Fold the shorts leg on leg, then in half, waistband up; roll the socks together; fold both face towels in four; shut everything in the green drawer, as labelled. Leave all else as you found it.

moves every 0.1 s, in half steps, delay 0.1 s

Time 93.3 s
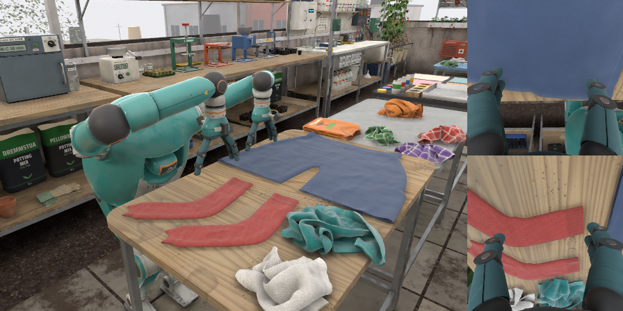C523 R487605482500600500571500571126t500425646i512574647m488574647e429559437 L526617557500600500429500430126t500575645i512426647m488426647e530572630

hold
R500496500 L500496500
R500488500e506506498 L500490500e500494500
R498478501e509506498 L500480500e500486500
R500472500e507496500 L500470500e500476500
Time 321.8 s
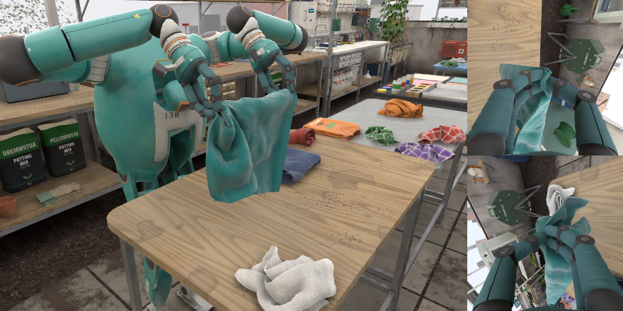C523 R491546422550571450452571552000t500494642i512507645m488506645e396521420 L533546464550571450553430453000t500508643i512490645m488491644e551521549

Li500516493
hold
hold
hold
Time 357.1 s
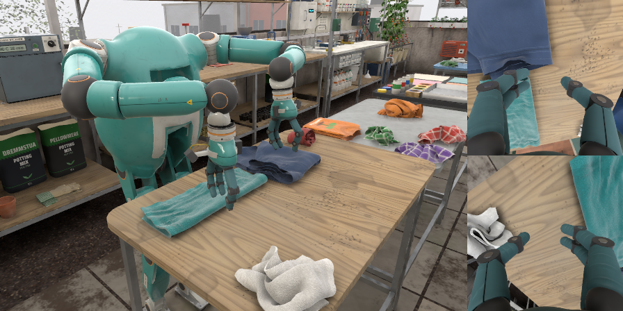C523 R493599422500600500457500590049t500466645i512532646m488532646e420542432 L539597497510599490564486425050t500534646i512467647m488467647e554537576

hold
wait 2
R496502501500504500500 L503498503
R490504504500508500500 L504496507
R486504505501510499500 L506496509501500501500
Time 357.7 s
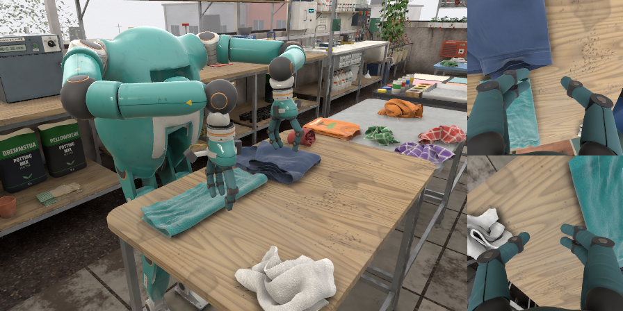C523 R492599422500600500460500591049t500466645i512532646m488532646e419542432 L540596498510599490564486425050t500534646i512467647m488467647e554536576

R486504505503512500500 L506496509501502501500
R483506505503514500500 L507496510501502501500
R480508508501516499500 L510494513
R477508508501520499500 L510492516501502501500
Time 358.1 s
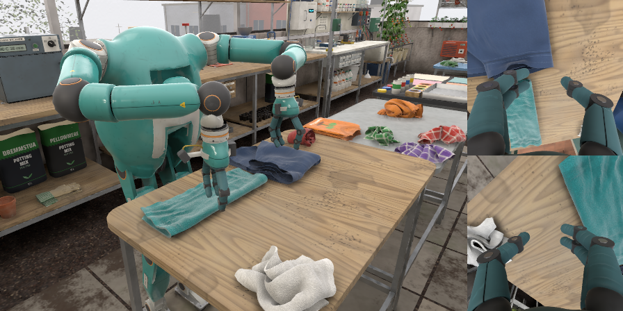C523 R489601424501600501470499595049t500466645i512532646m488532646e414543430 L541595500509599491564487424050t500534646i512467647m488467647e555536579

R473510510503522500500 L511492517
R469510511503524500500 L513492519503502503500
R464512512503528500500t500501500 L512490521
R462512512504532501500 L515488524503502503500
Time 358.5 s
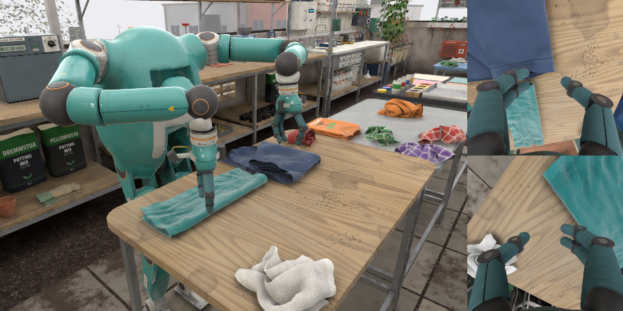C523 R482603426501600502488498599049t500466645i512532646m488532646e407545429 L544593505507599492563489423050t500534646i512467647m488467647e555534583

R460514514506532500500 L515488524503502503500
R459516515504534499500 L518488524503502503500
R457516516504536499500 L518488527503502503500
R457516516504536499500i500499500m500499500 L519486529504502501500
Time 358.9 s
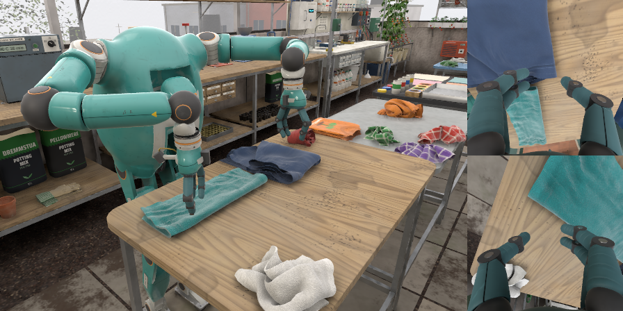C523 R473606430503600505514495599048t500467645i512532646m488532646e397547428 L548591510505600494562492422050t500534646i512467647m488467647e556532588

R457516516506534500500 L518488527504504501500
R456516515506534500500 L517488526504504504500
R459514515504534499500m500500501 L517488526
R463514514503532500500 L515488524503502503500
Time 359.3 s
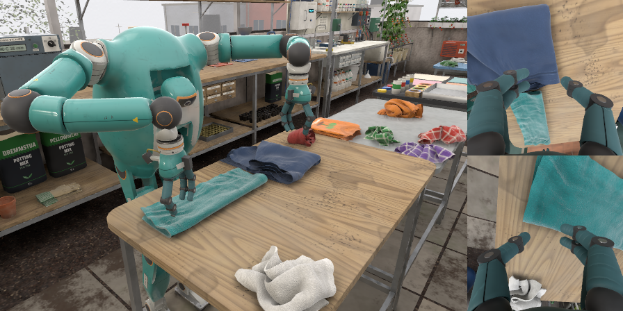C523 R464609433505600507539491591048t500467645i512532646m488532646e386548428 L552588516503600497560496420050t500534646i512467647m488467647e556530593

R464512512503530500500 L514490523503502503500
R469512511503526500500m500499500e463492502 L514492520
R470510510503522500500 L513492519501502501500
R474508508503520500500 L510492516
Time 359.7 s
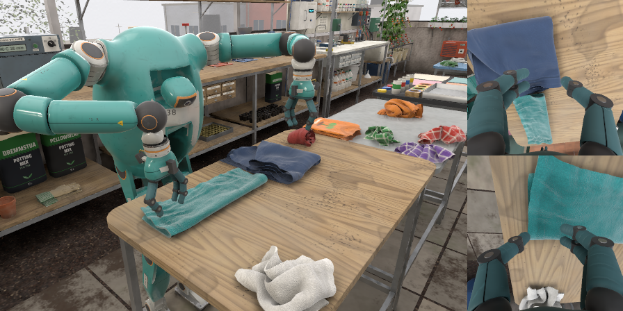C523 R456612436507599508557490581048t500467645i512532646m488532647e379547429 L555586521501600498559498419050t500534646i512467647m488467647e556529597

R479508510503518500500 L508494511503502503500
R483508508503514500500t500501500 L507494510
R484506504503512500500 L507494510
R486504503501512499500 L506496509
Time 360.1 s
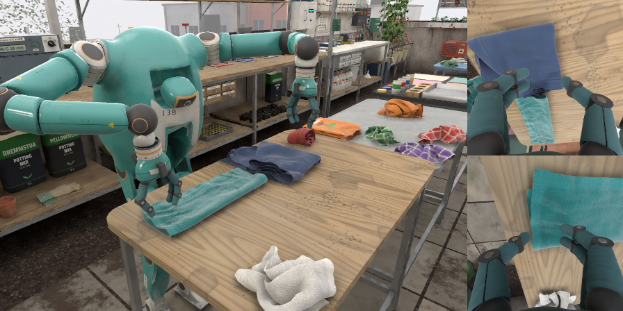C523 R452613437508599509566488574047t500468645i512532646m488531647e374547430 L556584523500600499558499419050t500534646i512467647m488467647e555528599

R489504506501510499500 L504498507
L504498504
hold
hold
